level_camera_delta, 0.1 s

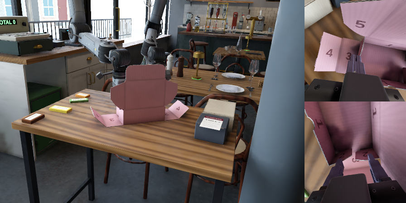R -125 406 1072, 0 100 -1, 37 -1 -93, 63. L 70 388 1161, 19 86 -47, -93 0 -37, 2. Camera 1305, 2 34 94, 100 -5 0

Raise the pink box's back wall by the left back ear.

R499505503501500500499 L527489512517500507498
